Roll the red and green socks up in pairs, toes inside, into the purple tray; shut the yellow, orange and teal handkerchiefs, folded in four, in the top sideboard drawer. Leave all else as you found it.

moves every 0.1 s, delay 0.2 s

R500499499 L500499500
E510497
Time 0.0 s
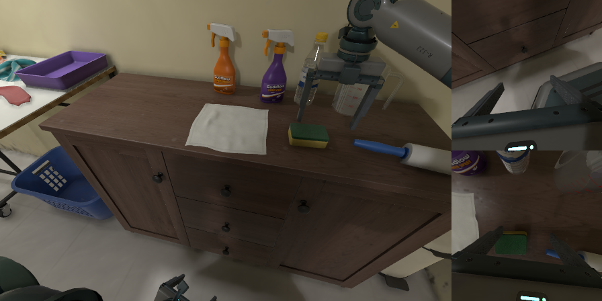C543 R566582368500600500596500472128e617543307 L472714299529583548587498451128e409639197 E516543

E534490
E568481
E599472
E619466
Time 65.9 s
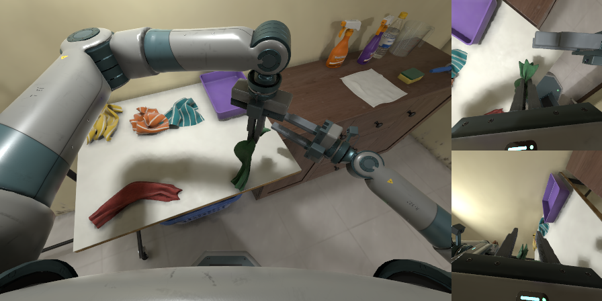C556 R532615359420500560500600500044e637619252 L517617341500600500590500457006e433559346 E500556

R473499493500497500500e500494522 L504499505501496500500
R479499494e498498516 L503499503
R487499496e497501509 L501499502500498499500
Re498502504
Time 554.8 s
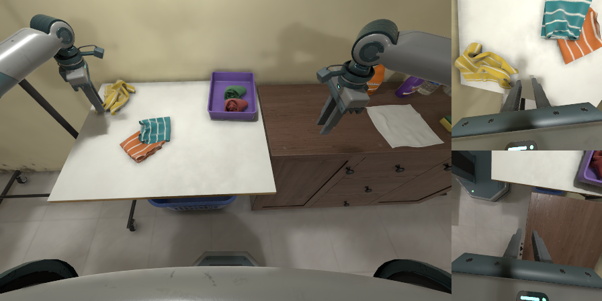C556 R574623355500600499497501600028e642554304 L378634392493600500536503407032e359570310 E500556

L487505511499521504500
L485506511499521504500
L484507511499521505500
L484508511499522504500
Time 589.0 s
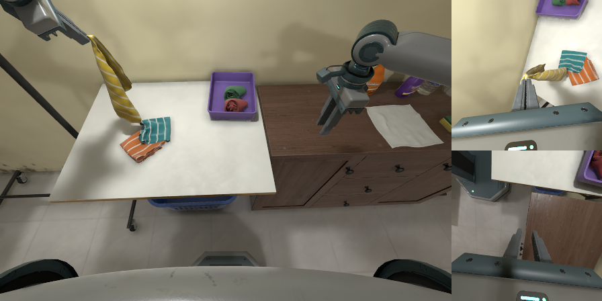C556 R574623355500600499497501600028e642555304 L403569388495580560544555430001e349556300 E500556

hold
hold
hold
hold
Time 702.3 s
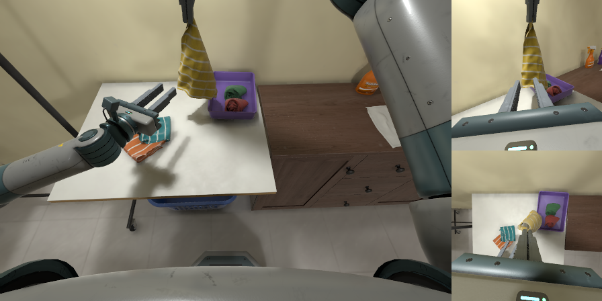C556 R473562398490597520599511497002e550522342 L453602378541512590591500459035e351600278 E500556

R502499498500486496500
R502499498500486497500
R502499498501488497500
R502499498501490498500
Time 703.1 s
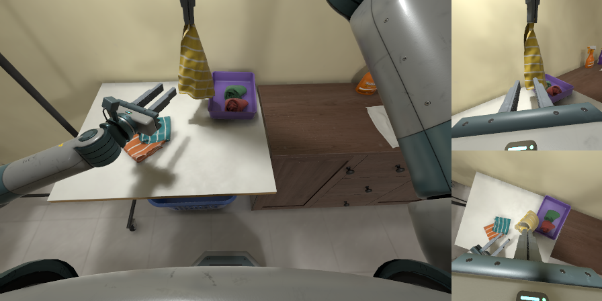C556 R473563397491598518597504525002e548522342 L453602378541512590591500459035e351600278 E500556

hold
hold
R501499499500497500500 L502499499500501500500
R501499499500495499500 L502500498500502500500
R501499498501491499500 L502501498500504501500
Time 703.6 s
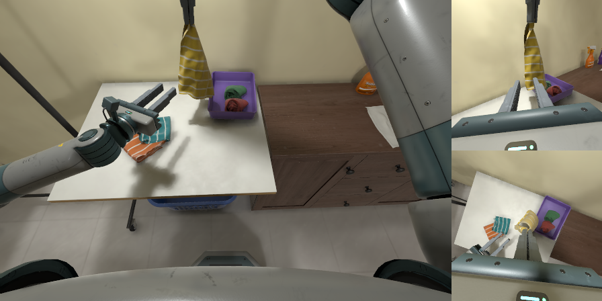C556 R473563397491598518597504526002e548522342 L453602378541512590591500459035e351599278 E500556

R501499498501488499500e499498500 L503502497499506501500
R502499498502487499500 L503502496499506501500
R502498499501486499500 L503502496499506501500
R501499499501486499500 L503502496499507500500
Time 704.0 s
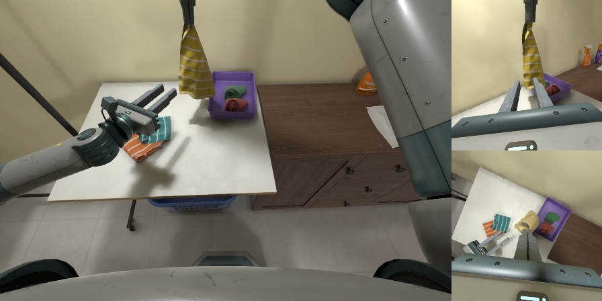C556 R473563397490598518593502536002e549522342 L454602378545513588589500454035e349597277 E500556

R501499499501486499500 L503502496500507500500
R501499499501486499500 L503502496500507501500
R501498498502486499500 L504502496499506501500
R501498498501486499500 L504502496499506501500
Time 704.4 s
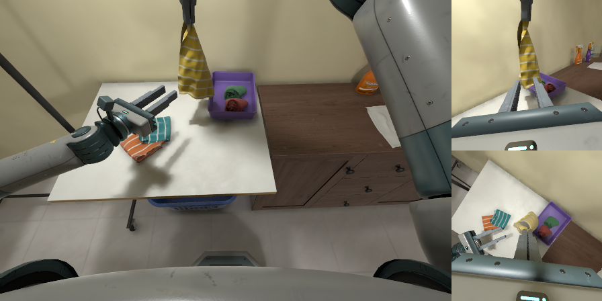C556 R473563397489598518586501551002e550522342 L454604377552514584585500448035e347594275 E500556

R501499498501486499500 L503502496499507501500
R502499499501486499500 L503502496499507501500
R501499499502486498500 L503502496499507501500
R501498499502486498500 L504502496499507500500
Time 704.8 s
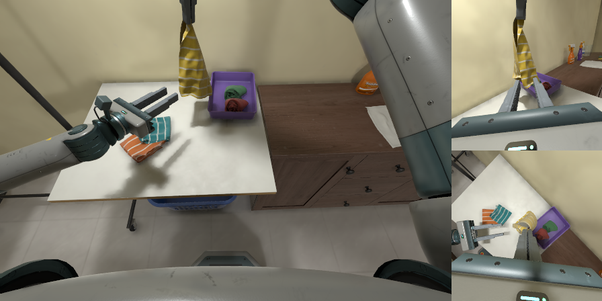C556 R473563397487598517576499565002e550523342 L455605376558515580581501441035e345590275 E500556

R501498498501486499500 L503502496500506500500
R502498498501486499500 L503502496500506501500
R502499499501486499500 L503502495499507501500
R502499499502486499500 L503502496499507501500
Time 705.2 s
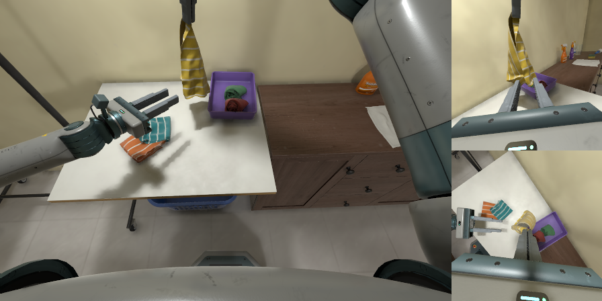C556 R473562397486598516563496577002e551523342 L456606375564516575576500435035e344588275 E500556

R501499499501487499500 L503502496499507501500
R501499498501486499500 L503502496499506501500
R501499498501486499500 L502502496499506501500
R502499498502486499500e499498500 L503502496500506501500
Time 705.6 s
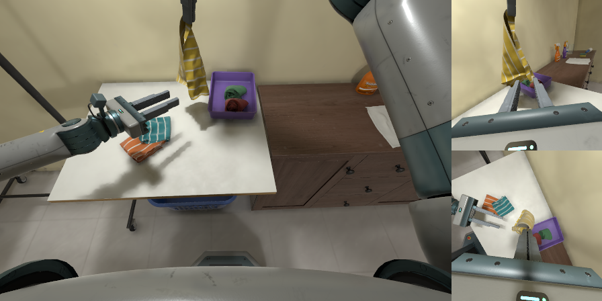C556 R473562397485598515550494587002e551524342 L457607374570518569570501429035e343584276 E500556

R502498499502486499500 L503502495500507500500
R502498499501486499500 L503503495499507500500
R502498498501486499500 L502502496499507501500
R501499498501486498500 L503502496499507501500
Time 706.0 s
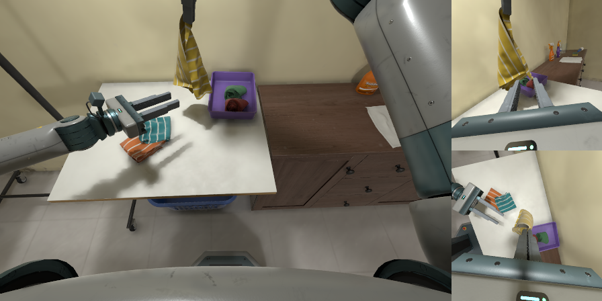C556 R473562397484598514534492594002e551523342 L457608373575518564565500424035e342580277 E500556

R501499499502487498500 L503502496499506501500
R501499499501489499500 L502502496499505501500
R501499498501491499500 L502501496500504501500
hold
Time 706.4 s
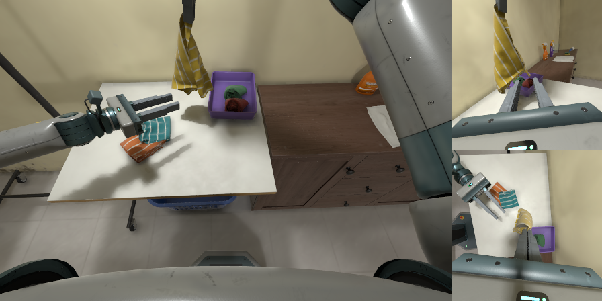C556 R473562397484598512517490598002e551523342 L458609371580520557558500418035e342576279 E500556

hold
hold
hold
hold
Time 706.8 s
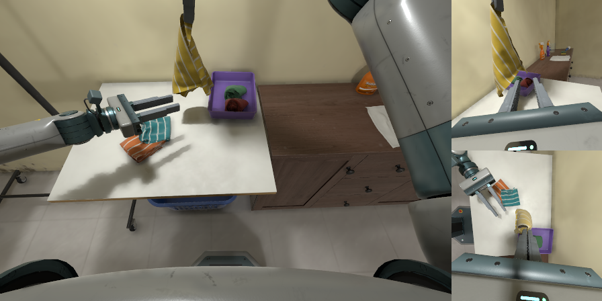C556 R473562397484598512512490599002e550524342 L458609371581520555556500417035e342575280 E500556

hold
hold
hold
hold
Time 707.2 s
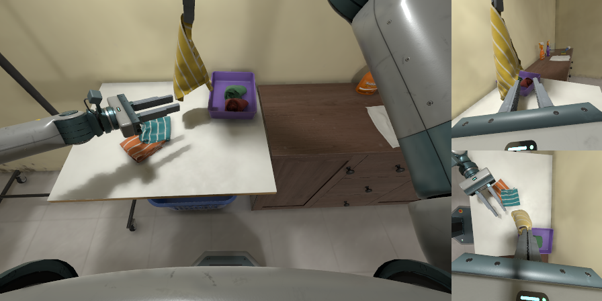C556 R473562397484598512512490599002e550524342 L458609371581520555556500417035e341575280 E500556

hold
hold
hold
hold
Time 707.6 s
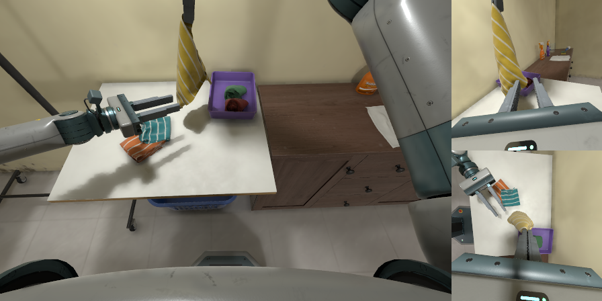C556 R473562397484598512512490599002e550524342 L458609371581520555556500417035e342575280 E500556

hold
hold
hold
hold
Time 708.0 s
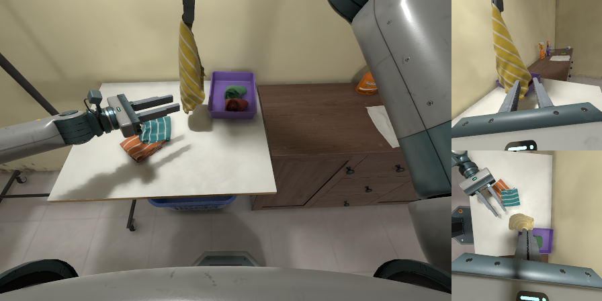C556 R473562397484598512512490599002e550524342 L458609371581520555556500417035e341575280 E500556

hold
hold
hold
hold
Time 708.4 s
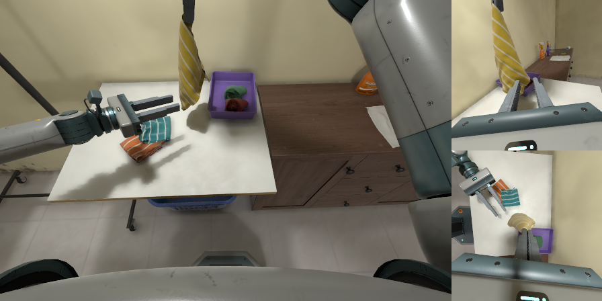C556 R473562397484598512512490599002e550524342 L458609371581520555556500417035e342575280 E500556

hold
hold
hold
hold
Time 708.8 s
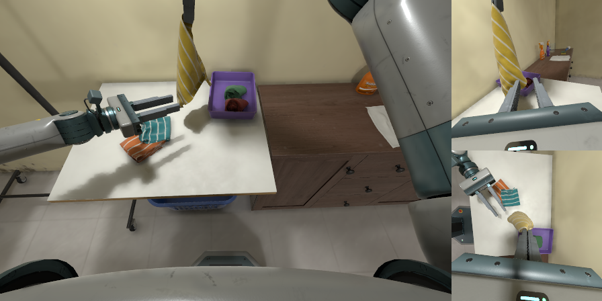C556 R473562397484598512512490599002e550524342 L458609371581520555556500417035e342575280 E500556

hold
hold
hold
hold
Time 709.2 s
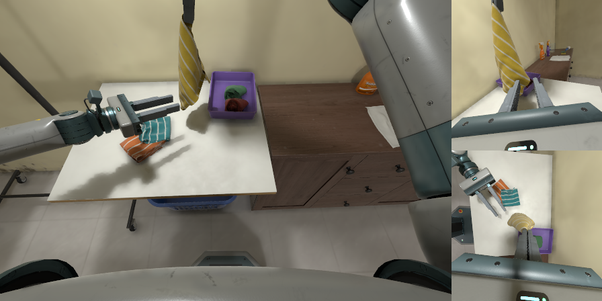C556 R473562397484598512512490599002e550524342 L458609371581520555556500417035e341575280 E500556

hold
hold
hold
hold
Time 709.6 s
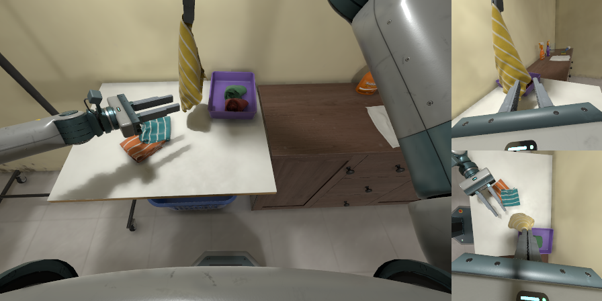C556 R473562397484598512512490599002e550524342 L458609371581520555556500417035e341575280 E500556

hold
hold
hold
hold
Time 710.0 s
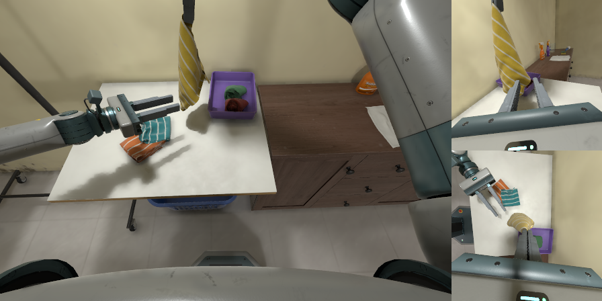C556 R473562397484598512512490599002e550524342 L458609371581520555556500417035e341575280 E500556

hold
hold
hold
hold
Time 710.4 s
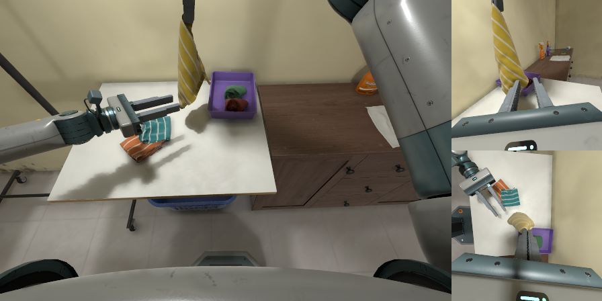C556 R473562397484598512512490599002e550524342 L458609371581520555556500417035e341575280 E500556

hold
hold
hold
hold
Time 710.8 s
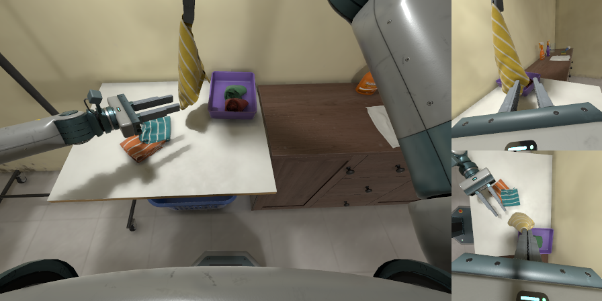C556 R473562397484598512512490599002e550524342 L458609371581520555556500417035e341575280 E500556

hold
hold
hold
hold
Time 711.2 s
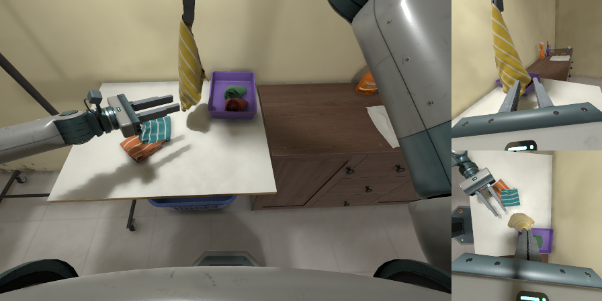C556 R473562397484598512512490599002e550524342 L458609371581520555556500417035e341575280 E500556

R502498498500502501500 L501499498
R502498497499506501500 L501498497500501500500
R502497495498511501500 L500498496
R502497493497514501500 L500498496499501501500
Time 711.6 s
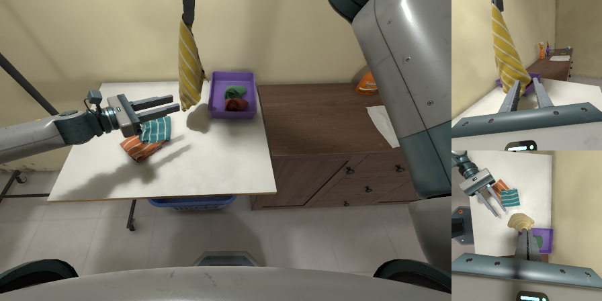C556 R473562397483598512515490598002e551524342 L458609371581520555556500417035e341575280 E500556

R502496492497516502500 L500498495499501501500
R503496492497517502500 L500497495
R504497493496518502500 L500498495500501501500
R504497492496518502500 L500498495500501501500
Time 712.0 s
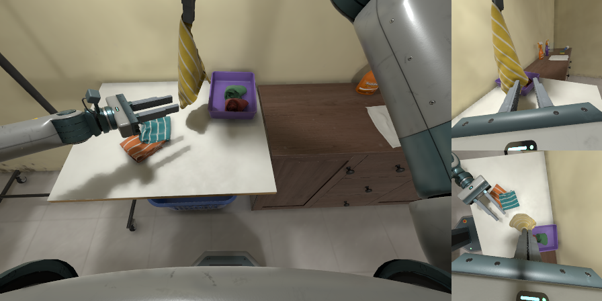C556 R473561395484598512533494594002e552523342 L458609370582521554555500417035e341572279 E500556

R504497492496518502500 L500498495499501501500
R504497492497518502500e503498500 L500498495499501501500
R505497492497517502500e503496500 L500497495
R505497492497517501500 L500497495500502501500
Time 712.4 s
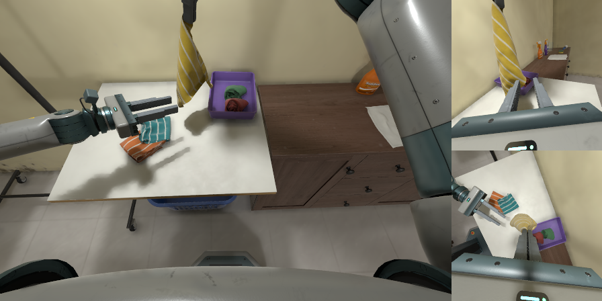C556 R474561393484598511553499585002e553523342 L457609368582523553554500416035e340570279 E500556

R505497492496517502500 L500498494
R505498493496518502500 L500498495500501501500
R505498493496518502500 L500498495499501501500
R505498492497518502500 L500498495
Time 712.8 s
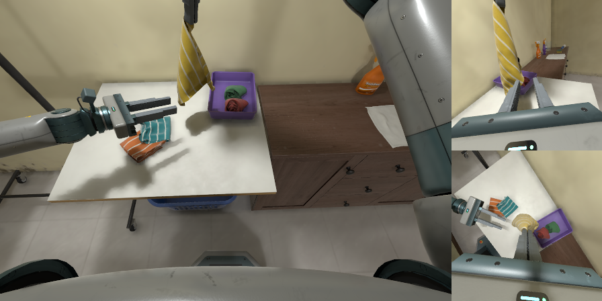C556 R476560390484598510571504570002e555522342 L457608367583524551553500415035e340568279 E500556

R506498492497517502500 L500497495500501501500
R506498492497517502500 L500498494500501501500
R506498492496517501500 L500497495500502501500
R505498492496518501500 L500498495499502501500
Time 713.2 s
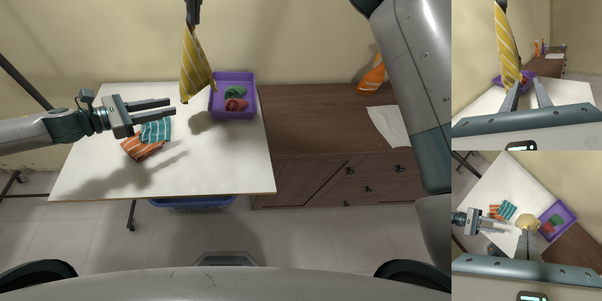C556 R477560389484598510583508555002e558522342 L457608365583524550552500415035e339566279 E500556

R505499492496518502500 L500498496
R506499492496517502500e507499499 L500498495499501501500
R507499491494516503500 L500498495
R507499490493516503500 L500497495500501502500
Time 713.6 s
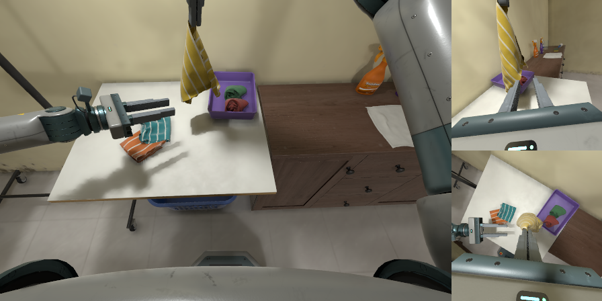C556 R479560386485598508593511536002e560522342 L456607364584526549550500414035e339563279 E500556

R506499490492516503500 L500498495
R507499491492516503500 L500498495500501501500
R508499491491515504500 L500499494499501501500
R508499491492515504500 L500497495
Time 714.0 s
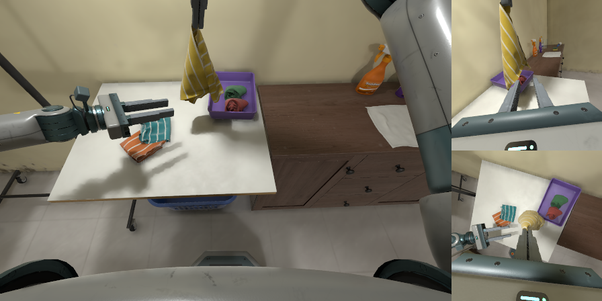C556 R480560383482598503597517516002e562523342 L456607363584527548550500413035e338561278 E500556

R509499490492515504500 L501497495499502501500
R509499490492516503500 L501497495
R509499490491516503500 L500498495
R509499491491516503500 L500498494500501501500
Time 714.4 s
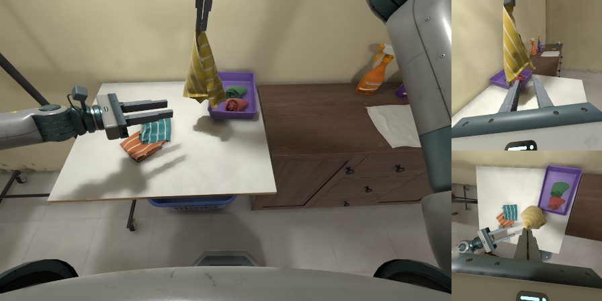C556 R483560381478597497597522496002e567525342 L455606361584528546548500412035e338558278 E500556

R510499491492516504500 L500498494500501502500
R510499491492515504500 L500497495
R510499491492515504500 L500498495499501501500
R510499491491516504500e517505498 L500498495499501501500
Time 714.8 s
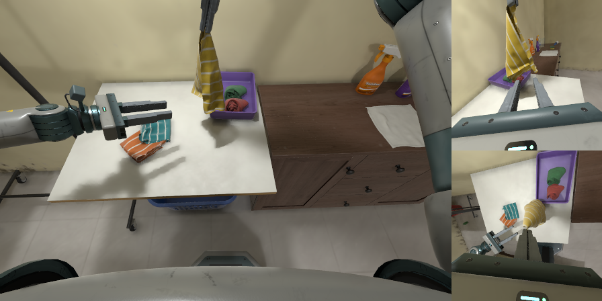C556 R486560377472596492593525473002e572527342 L455606360584530545547501412035e338556278 E500556

R509499491492516503500 L500497495
R509499491492515503500 L500498495500501501500
R509499491491514504500 L500498495500502501500
R509499491489514504500 L500498495
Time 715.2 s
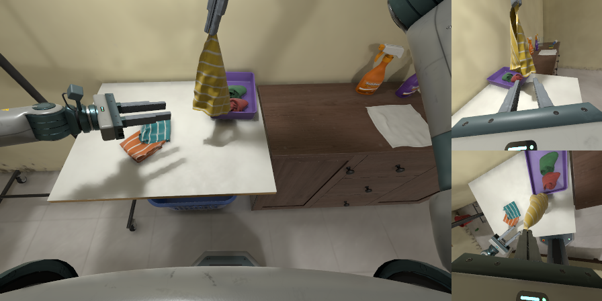C556 R489560375467594489586525455002e578528342 L455605358584531544546500411035e337554277 E500556

R510499491488513504500 L500497496499501501500
R509500491488513504500 L500498495499501501500
R509500490488512504500 L500497495
R509500490487512504500 L500498494500501501500
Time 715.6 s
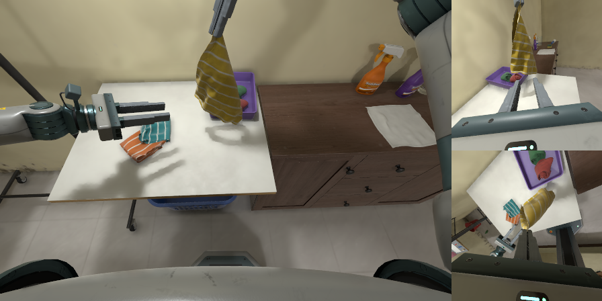C556 R492560372460590482576521439002e584532341 L454605357585532542545500411035e337552277 E500556

R509500491487512504500 L500498494500502501500
R509501491487512504500 L500498495499502501500
R510501491487512505500 L500497496
R510501491487512505500 L500498495499501501500
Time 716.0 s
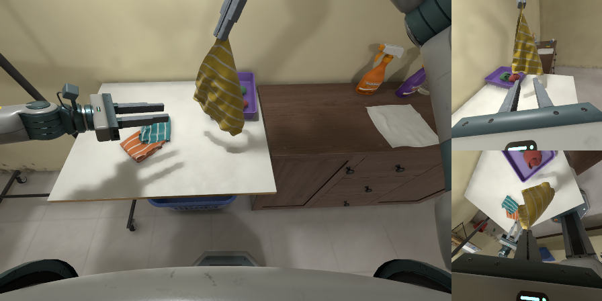C556 R494560370453585475565514425002e590536340 L454605356585533541543500410035e337550277 E500556

R510501492488512504500 L500498494
R509501492488512504500 L500497495500501502500
R507500493490510504500 L500498496
R506501494492508503500 L500498497500501501500
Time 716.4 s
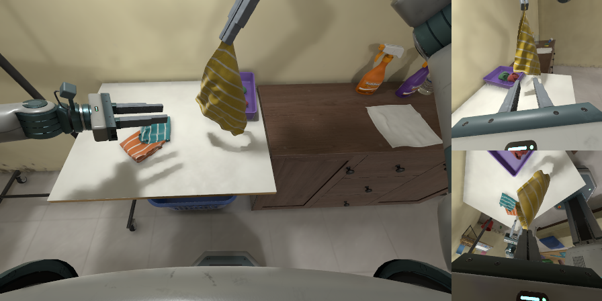C556 R497561367445578471553505415002e596541338 L453604354585534540542500409035e337548276 E500556

R504500496495505502500
hold
hold
hold
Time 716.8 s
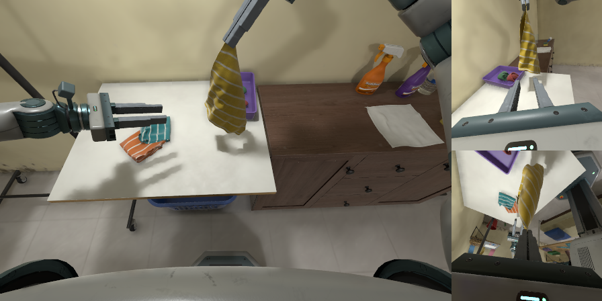C556 R498561366440574469546500411002e600543337 L453604354585535539542500409035e337547276 E500556

hold
R502499499
hold
hold
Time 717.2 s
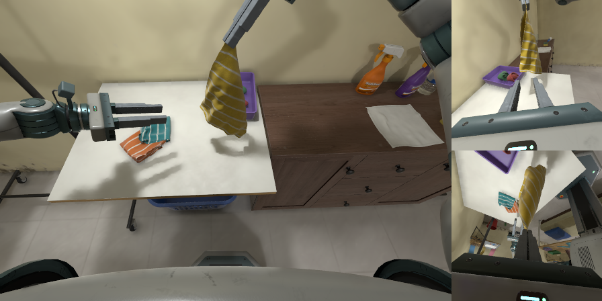C556 R498561366440574469546500411002e600543337 L453604354585535539542500409035e337547276 E500556

hold
hold
hold
hold
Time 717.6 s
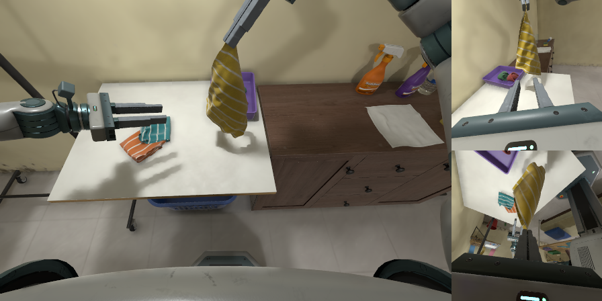C556 R498561366440574469546500411002e600543337 L453604354585535539542500409035e337547276 E500556

hold
hold
hold
hold
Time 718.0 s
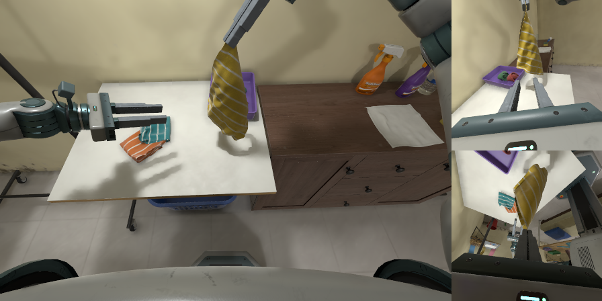C556 R498561366440574469546500411002e600543337 L453604354585535539542500409035e337547276 E500556

hold
hold
hold
hold
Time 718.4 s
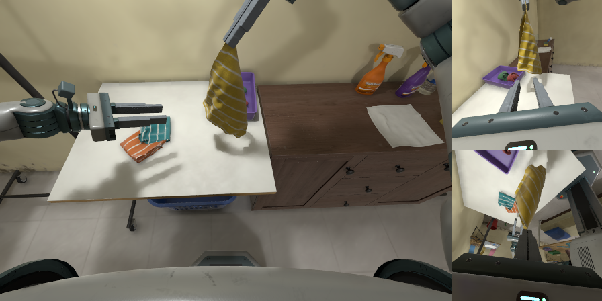C556 R498561366440574469546500411002e600543337 L453604354585535539542500409035e337547276 E500556

hold
hold
hold
hold
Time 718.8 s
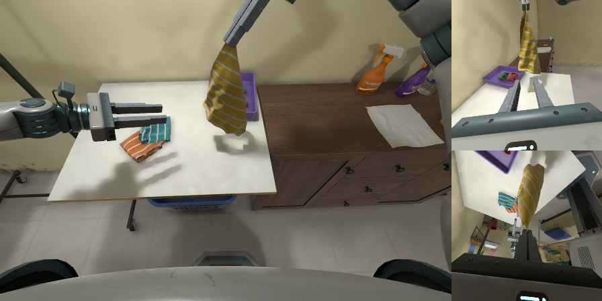C556 R498561366440574469546500411002e600543337 L453604354585535539542500409035e337547276 E500556

hold
hold
hold
hold
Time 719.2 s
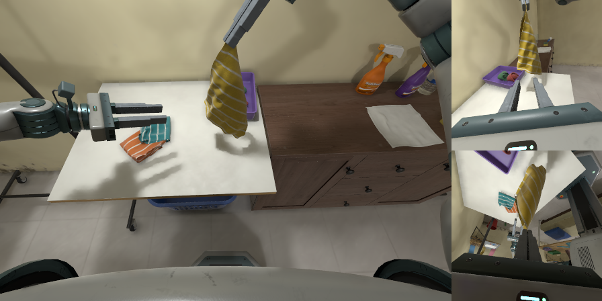C556 R498561366440574469546500411002e600543337 L453604354585535539542500409035e337547276 E500556

hold
hold
hold
hold
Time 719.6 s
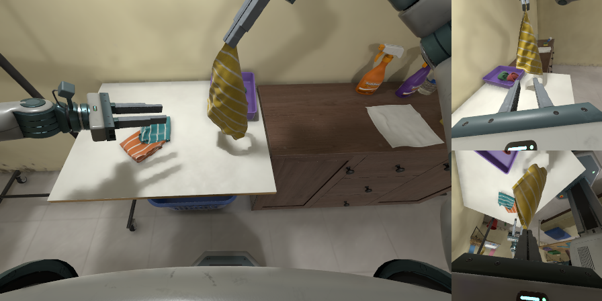C556 R498561366440574469546500411002e600543337 L453604354585535539542500409035e337547276 E500556

hold
hold
hold
hold
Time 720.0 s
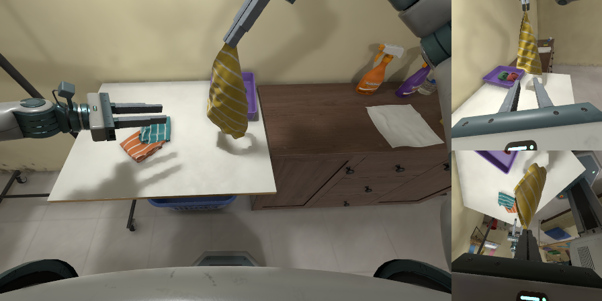C556 R498561366440574469546500411002e600543337 L453604354585535539542500409035e337547276 E500556

hold
hold
hold
hold
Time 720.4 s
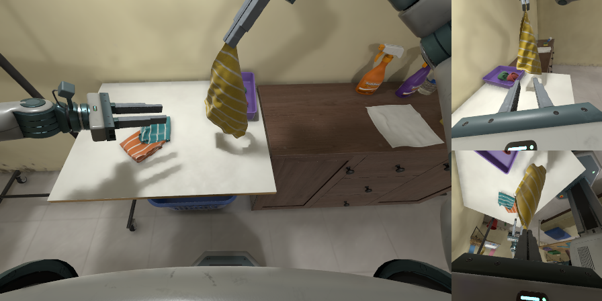C556 R498561366440574469546500411002e600543337 L453604354585535539542500409035e337547276 E500556

hold
hold
hold
hold
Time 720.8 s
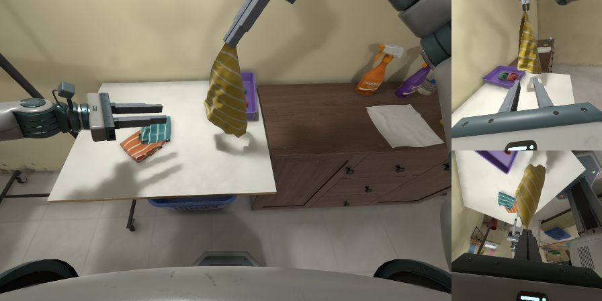C556 R498561366440574469546500411002e600543337 L453604354585535539542500409035e337547276 E500556

hold
hold
hold
hold
